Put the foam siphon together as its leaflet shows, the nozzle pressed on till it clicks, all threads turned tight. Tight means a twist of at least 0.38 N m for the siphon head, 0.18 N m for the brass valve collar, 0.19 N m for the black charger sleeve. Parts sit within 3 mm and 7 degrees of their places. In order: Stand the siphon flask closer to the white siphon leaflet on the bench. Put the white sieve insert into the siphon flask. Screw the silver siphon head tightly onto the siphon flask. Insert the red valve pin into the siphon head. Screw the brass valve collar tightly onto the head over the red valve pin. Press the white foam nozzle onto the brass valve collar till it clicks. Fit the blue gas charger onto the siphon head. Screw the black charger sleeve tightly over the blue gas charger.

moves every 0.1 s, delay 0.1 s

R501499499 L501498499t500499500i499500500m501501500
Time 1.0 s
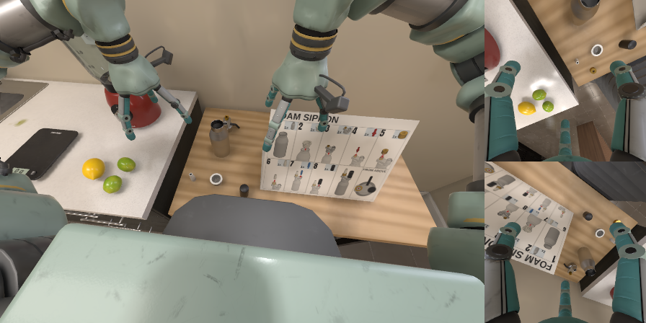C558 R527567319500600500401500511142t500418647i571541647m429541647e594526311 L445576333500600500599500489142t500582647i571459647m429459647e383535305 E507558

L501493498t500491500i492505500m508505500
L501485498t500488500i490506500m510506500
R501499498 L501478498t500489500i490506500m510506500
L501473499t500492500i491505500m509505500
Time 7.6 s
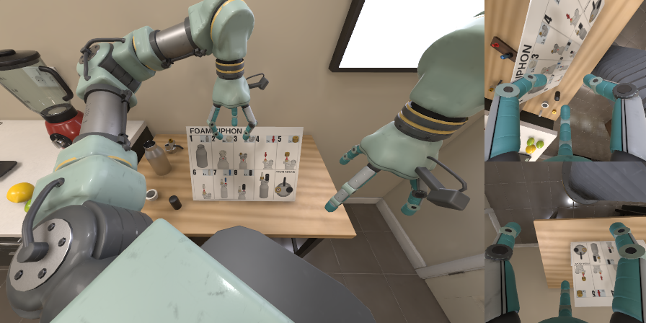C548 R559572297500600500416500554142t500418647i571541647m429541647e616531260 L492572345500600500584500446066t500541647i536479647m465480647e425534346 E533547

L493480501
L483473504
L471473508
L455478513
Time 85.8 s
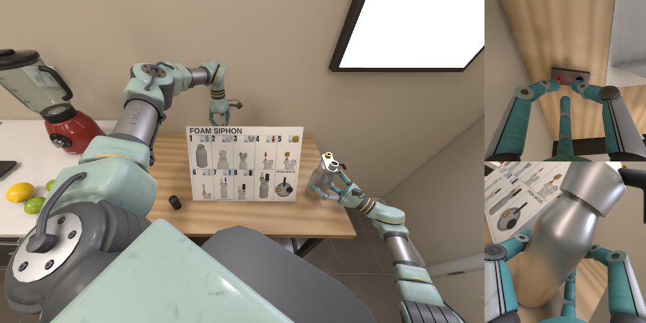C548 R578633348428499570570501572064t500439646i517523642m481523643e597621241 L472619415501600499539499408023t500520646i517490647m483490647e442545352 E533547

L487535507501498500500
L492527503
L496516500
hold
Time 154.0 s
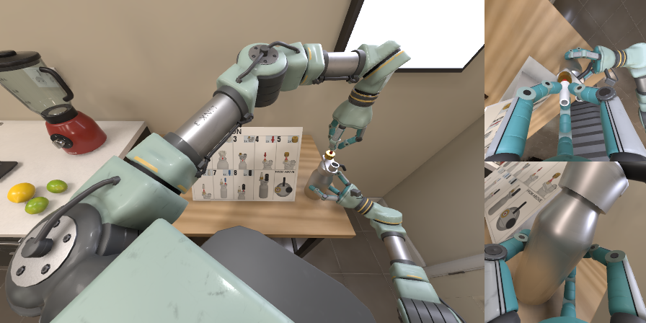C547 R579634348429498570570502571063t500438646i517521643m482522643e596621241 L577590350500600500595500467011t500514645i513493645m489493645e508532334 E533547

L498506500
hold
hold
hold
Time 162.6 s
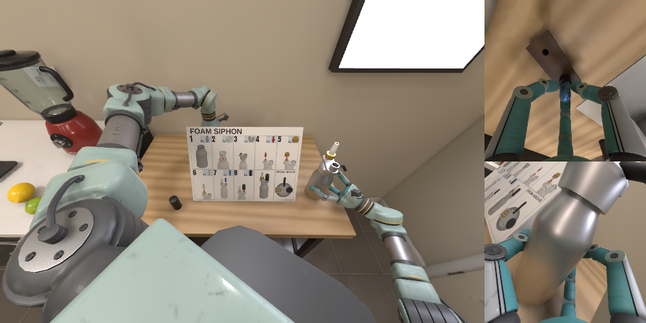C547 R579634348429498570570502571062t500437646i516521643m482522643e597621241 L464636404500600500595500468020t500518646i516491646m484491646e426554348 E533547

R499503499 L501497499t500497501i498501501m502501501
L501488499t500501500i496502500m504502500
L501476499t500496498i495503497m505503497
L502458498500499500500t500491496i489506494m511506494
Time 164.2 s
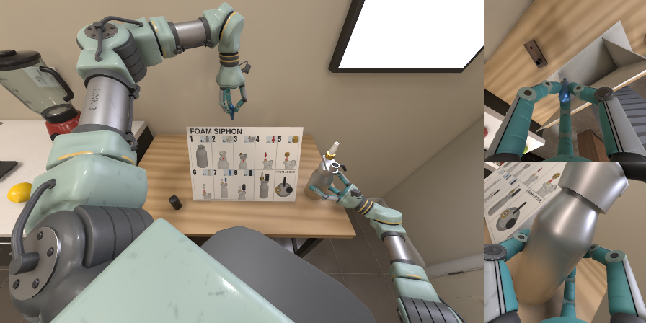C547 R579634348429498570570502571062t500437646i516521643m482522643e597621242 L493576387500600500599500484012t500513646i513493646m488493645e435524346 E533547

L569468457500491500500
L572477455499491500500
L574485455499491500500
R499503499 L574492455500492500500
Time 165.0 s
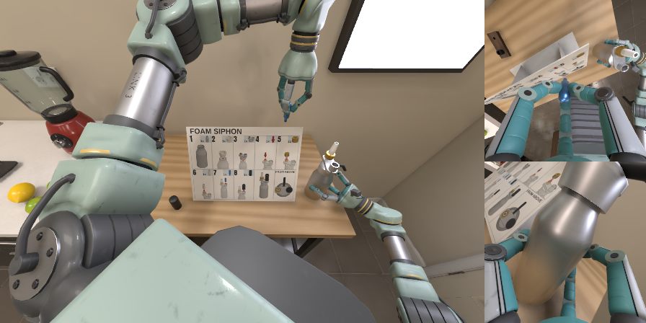C547 R579634348429497570570502571062t500437646i516521643m483522643e596621242 L541563358499600500600501504012t500513646i513493646m488493645e476514342 E533547

L572514456500493499500
L568520458500494499500
L561525462500494499500
L549530469
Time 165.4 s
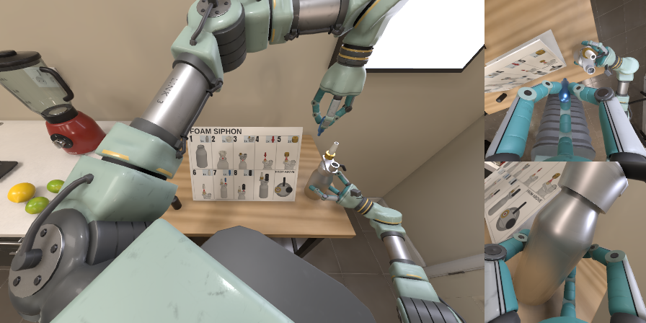C547 R579634348429497570570503571062t500437646i516521643m483522643e596621242 L564568345500600500599500512012t500513646i513493646m488493645e496518336 E533547

L537532477500496500500
R499503499 L523530485
L512526491
Ri499485497m494483499 L504517496500499499500
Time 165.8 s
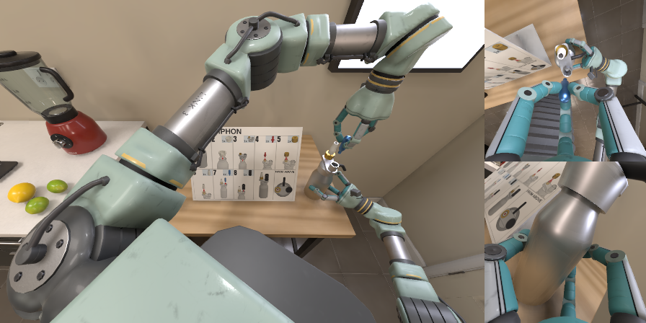C547 R579634348429497570570503571062t500437646i517521643m483522643e596621242 L576578337499600500599501516012t500513646i513493646m488493645e506524333 E533547

hold
hold
hold
hold
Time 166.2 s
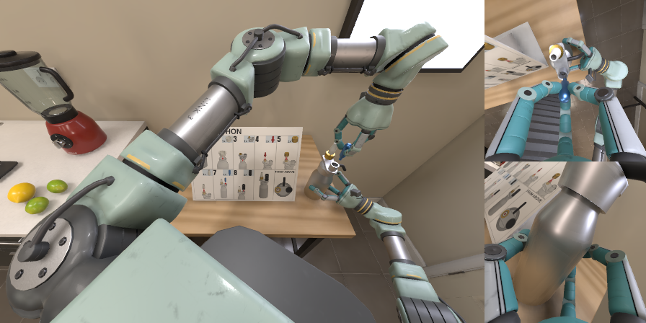C547 R579634348429497570570502571062t500437646i516521643m482522643e596621242 L577582337500600500599500517012t500513646i513493646m488493645e506526334 E533547

hold
Li486510491m514507492
L498500500
L497500501
hold
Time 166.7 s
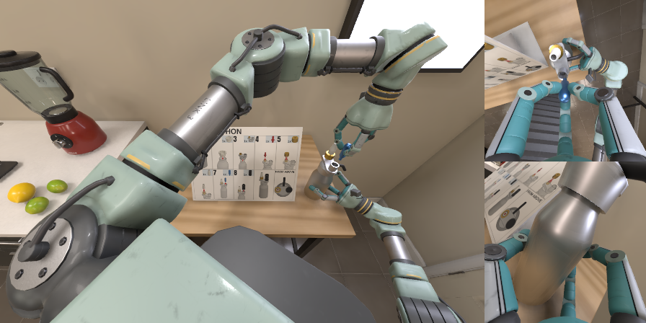C547 R579634348429497570570502571062t500437646i516521643m482522643e596621242 L577582337500600500599500517012t500513646i513493646m488493645e506526334 E533547

hold
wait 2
L498500499
L497501499
L496502499
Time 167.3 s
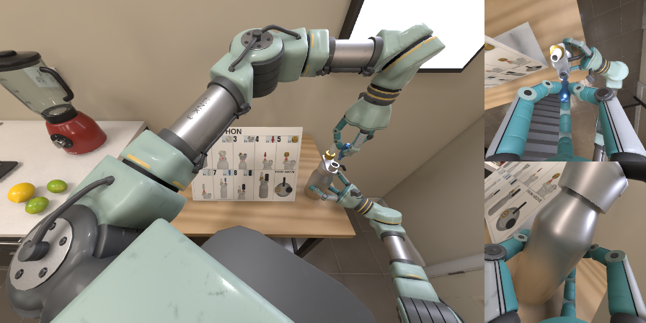C547 R579634348429497570570502571062t500437646i516521643m482522643e596621242 L576582337500600500599500517012t500513646i513493646m488493645e505526334 E533547

L495502499
L496503499
L497504499
L498506499
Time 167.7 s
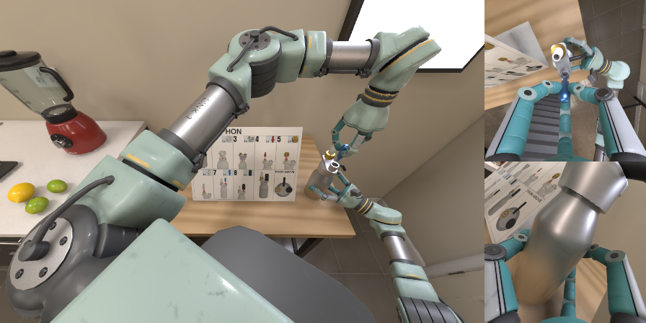C547 R579634348429497570570502571062t500437646i516521643m482522643e596621242 L575583337500600500599500517012t500513646i513493646m488493645e504527335 E533547

L499506499
L499506499i485509491m513508493
L499506500
L499507500
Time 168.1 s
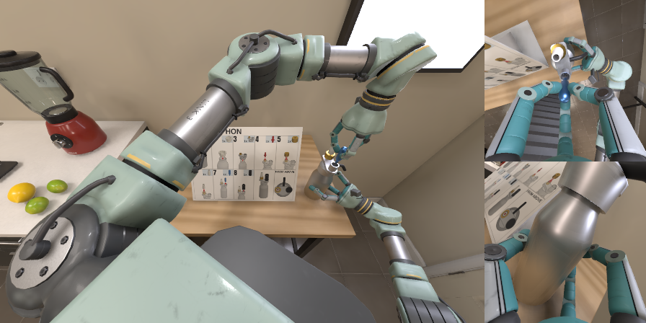C547 R579634348429497570570502571062t500437646i516521643m482522643e596621242 L575585337500600500599500517012t500513646i513493646m488493645e504528335 E533547

L499507500
L498507500
L498507500
L498506500
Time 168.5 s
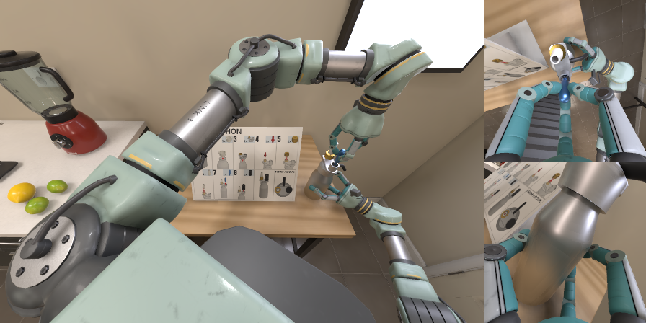C547 R579634348429497570570502571062t500437646i516521643m482522643e596621242 L575588337500600500599500517012t500513646i513493646m488493646e505529336 E533547

L499506499
L499506499
L499507499
L499507500
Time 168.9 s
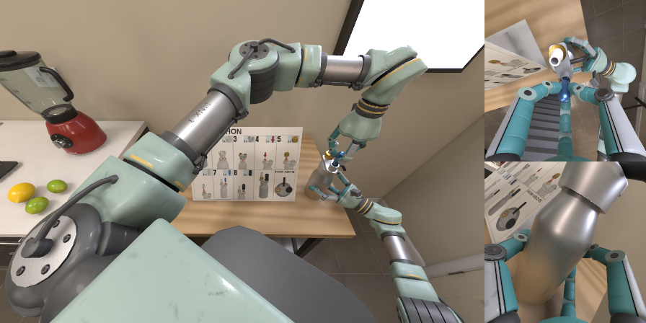C547 R579634348429497570570502571062t500437646i516521643m482522643e596621242 L575590337500600500599500517012t500513646i513493646m488493646e504531336 E533547

L499507500
L498506500
L498506500
L498504500
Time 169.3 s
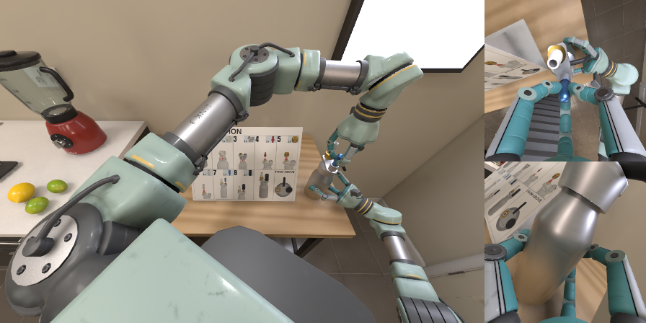C547 R579634348429497570570502571062t500437646i516521643m482522643e596621242 L575592337500600500599500517012t500513646i513493646m488493646e505532337 E533547

hold
L499501499
hold
hold
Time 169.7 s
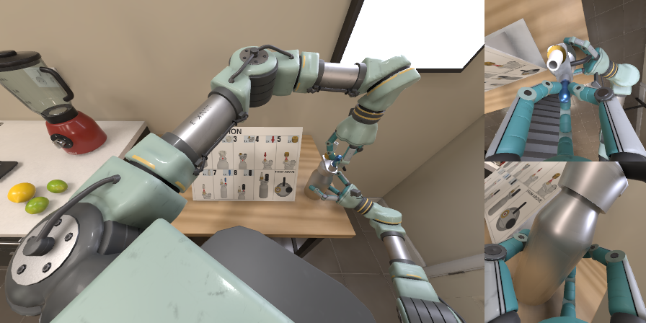C547 R579634348429497570570502571062t500437646i516521643m482522643e596621242 L575593337500600500599500517012t500513646i513493645m488493646e504533337 E533547

L499500500t500493497i491506495m508505496
L499499500t500499499i498501499m502501499
Lt500501500i501499500m499499500
L499497500t500502500i502499500m498499500
L499490499t500503500i503498500m497498500
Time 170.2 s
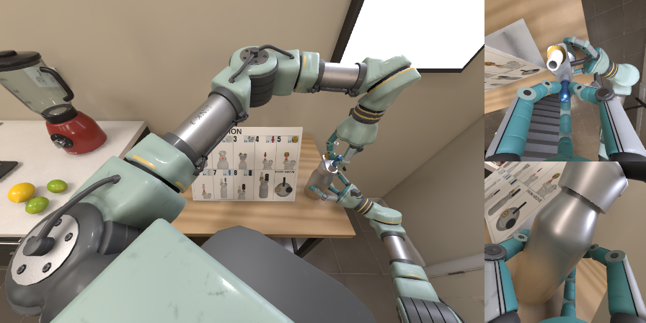C547 R579634348429497570570502571062t500437646i516521643m482522643e596621242 L575593337500600500599500517014t500514646i514492646m487493646e505533337 E533547

L498480499t500507500i505497500m495497500
L497467499500499500500t500515500i512493500m488493500
L495459499500497500500i511494501m489493501
L487459499500495500500e492479498
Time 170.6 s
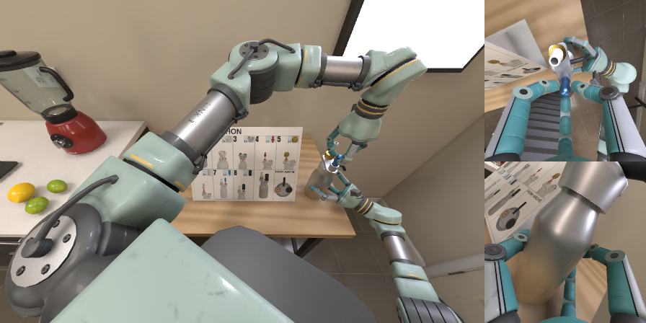C547 R579634348429497570570502571062t500437646i516521643m482522643e596621242 L575589336500600500599500517027t500522646i519489646m481490646e504530336 E533547

L477465498500493500500
L459475498500489500500m498499500
L444484497500486500500t500501501i501499500
L430494496500482500500
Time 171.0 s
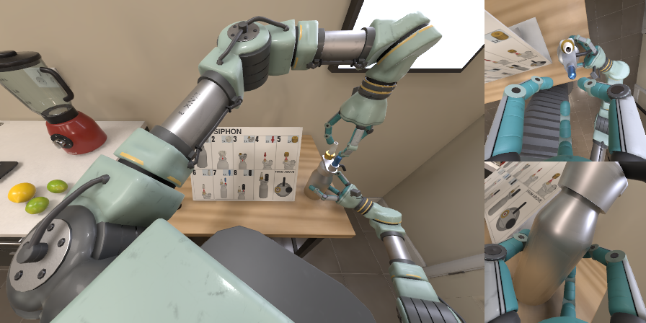C547 R579634348429497570570502571062t500437646i516521643m482522643e596621242 L567577336500600500597500526045t500531646i527485647m473485647e494522339 E533547

L422502495500478500500
L418509494500475500500
Ri498486497m494482499 L417513494499473501500
L418517494499472501500
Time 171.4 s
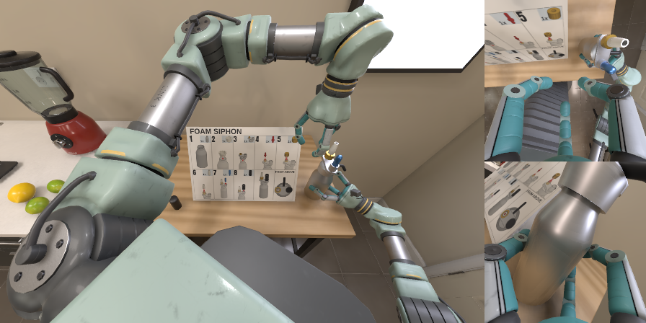C547 R579634348429497570570502571062t500437646i516521643m482522643e596621242 L544577335501600501588499548047t500532647i527484647m473484647e471524348 E533547

L418519494499470501500
L419521493499469501500
L419521493499468501500
L419522493500468500500
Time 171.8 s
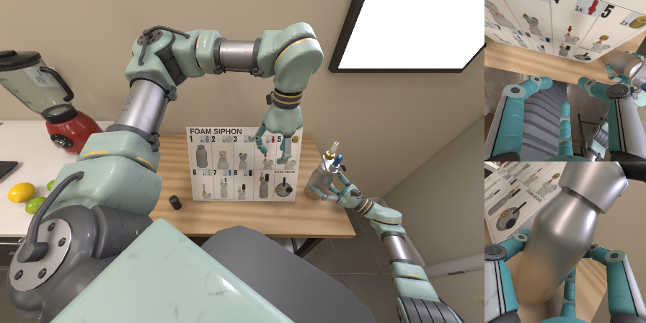C547 R579634348429497570570502571062t500437646i516521643m482522643e596621242 L518584333500600500568500574047t500532647i527484647m473484647e447531350 E533547

L420524494500468500500
L420525494500468500500
L421525494499468501500
L421525493499468501500
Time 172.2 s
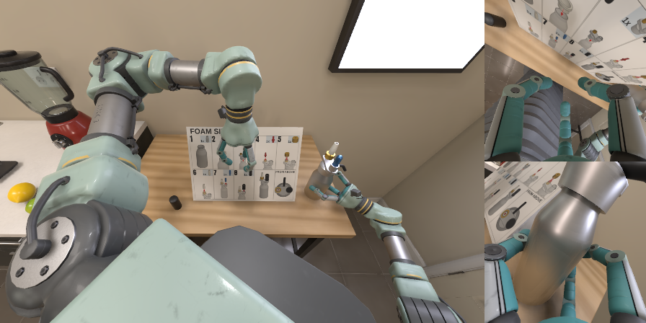C547 R579634348429498570570502571062t500437646i516521643m482522643e597620242 L492591332501600500538499593047t500532647i527484647m473484647e420540345 E533547

L422526493500469501500
L422528493500470501500
L423530494500471501500
L425534495500473501500
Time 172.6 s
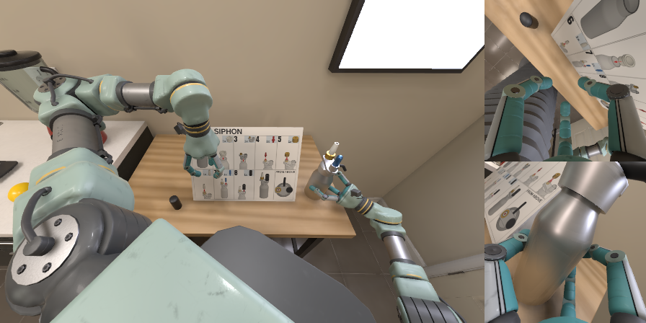C547 R580634348429498570570502571062t500437646i516521643m482522643e597620242 L470599330501600500508500600047t500532647i527484647m473484647e400547334 E533547

L429537494500475501500
L436541494500477501500
L445542494500480501500
L458542495500484500500
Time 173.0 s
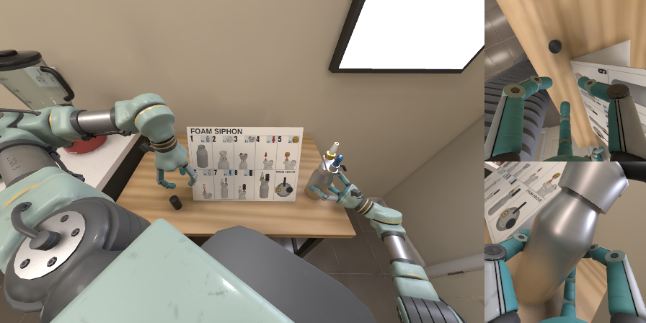C547 R580634348429498570570502571062t500437646i516521643m482522643e597620242 L445613329500600500477500597047t500532647i527484647m473484647e377555306 E533547

L470539496500488500500e486507468
L482533497501492500500
L491526499501494501500
L496516499
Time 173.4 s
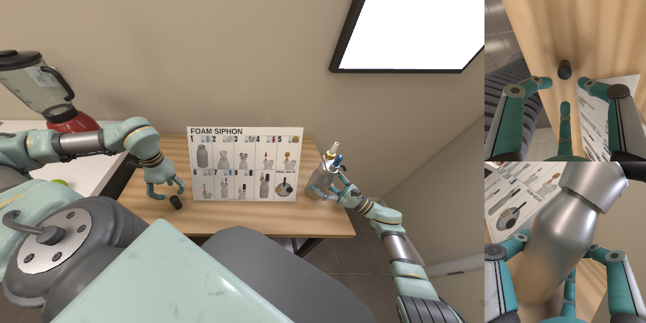C547 R580634348429498570570502571062t500437646i516521643m482522643e597620243 L436625328501600500464500593047t500532647i527484647m473484647e373557298 E533547

L499508499
hold
hold
hold
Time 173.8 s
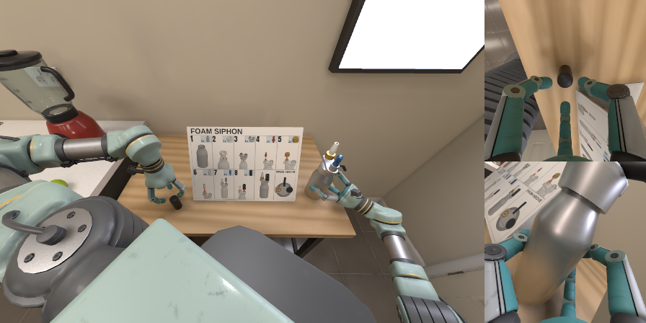C547 R580634348429498570570502571062t500437646i516521643m482522643e597620243 L435628328500600500462500592047t500532647i527484647m473484647e373557298 E533547

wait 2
L501499499
L502498499
hold
L502498499
hold
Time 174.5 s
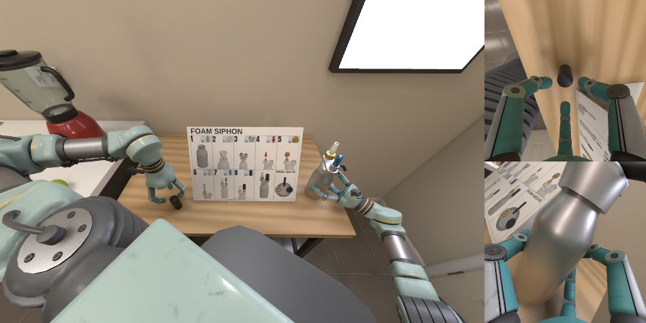C547 R580634348429498570570502571062t500437646i516521643m482522643e597620243 L435628328500600500462500592047t500532647i527484647m473484647e373557299 E533547

hold
hold
L500506499
L500514499
L499520499
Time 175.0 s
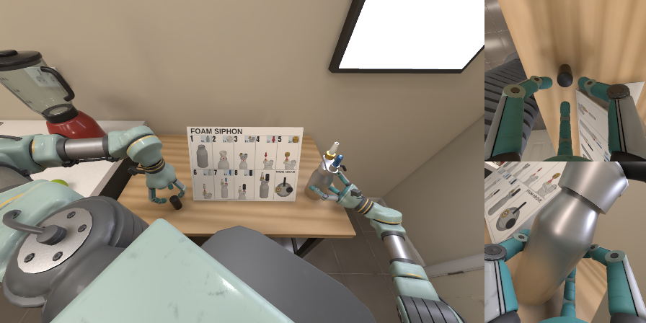C547 R580634348429498570570502571062t500437646i516521643m482522643e597620243 L435630328500600500462500592047t500532647i527484647m473484647e373557299 E533547

L499521499500500499500
L499519499
L499516499
L499510499
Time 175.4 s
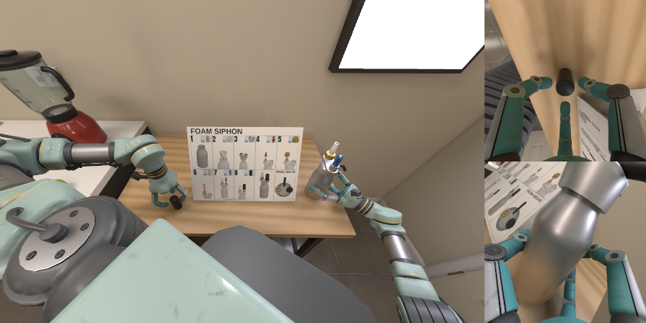C547 R580634348429498570570502571062t500437646i516521643m482522643e597620243 L435637328500600500462500592047t500532647i527484647m473484647e374557300 E533547

L500505499
hold
hold
hold
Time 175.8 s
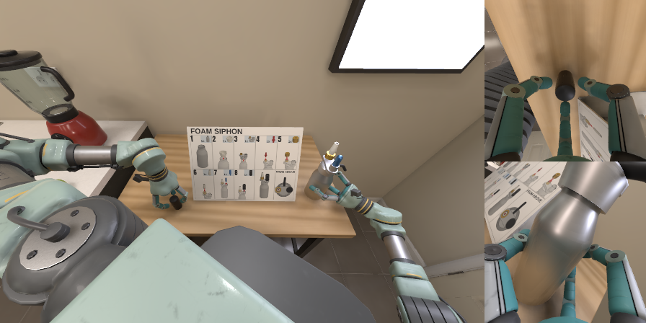C547 R580634348429498570570502571062t500437646i516521643m482522643e597620243 L435638328501600500462500592047t500532647i527484647m473484647e374557301 E533547

L500500499t500495500i496502500m504502500
Lt500487500i490506500m510506500
L500501499i490506500m510506500
L501500499t500497499i497502499m503501499
Lt500492496i490506495m510506495
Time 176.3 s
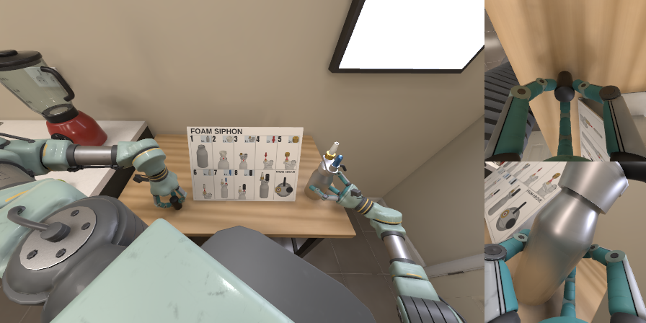C547 R580634348429498570570502571062t500437646i516521643m482522643e597620243 L435639328501600500462500592030t500522647i521488647m480488647e374557301 E533547

L501497499t500485492i481511489m518511489
L500488499t500480490i476514486m523513486
L501476499500499500500i477513487m522512487
L507463499500497500500
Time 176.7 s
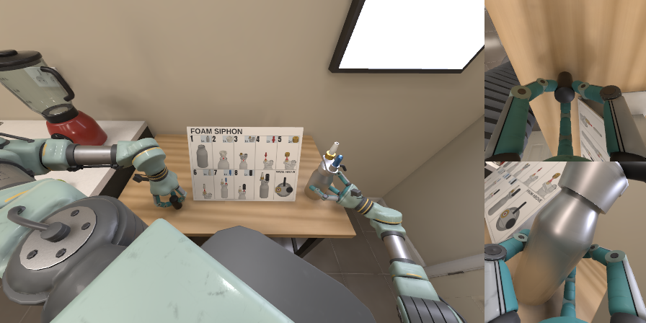C547 R580634348429498570570502571062t500437646i516521643m482522643e597620243 L435637328501600500462500592026t500520646i519489646m481490645e374557301 E533547

L516452500500493500500t500483492
L532446502500489500500m523512488
L547444504500486500500
L560447504499484500500
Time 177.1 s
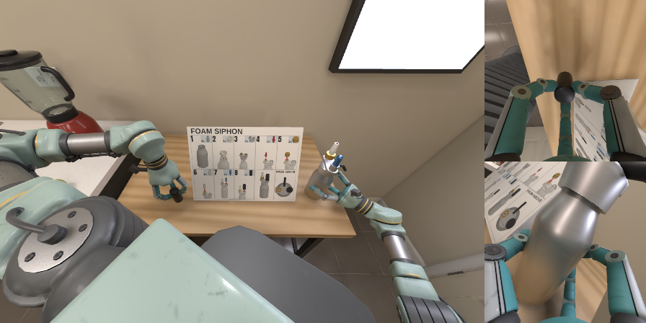C547 R580634348429498570570502571062t500437646i516521643m482522643e597620243 L441623329501600500454500589026t500520645i519489646m481490645e375556302 E533547

L568451503499481500500
L573455503500479500500e565476575
L575458503500478500500
L576460504500476501500
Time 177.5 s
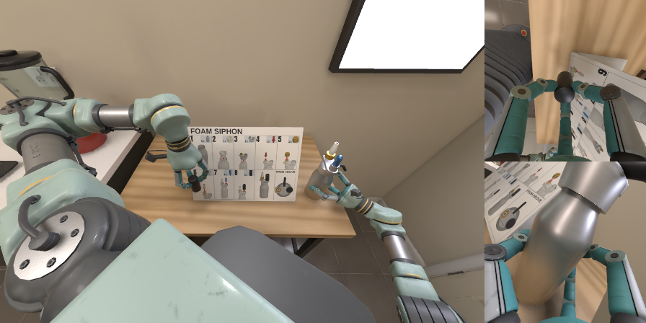C547 R580634348429498570570502571062t500437646i516521643m482522643e597620243 L465606330501600500435500576026t500520645i519489646m481490646e395549329 E533547

L577460504500475500500
L577459503500474500500
L576457503500474499500
L574455502500474500500
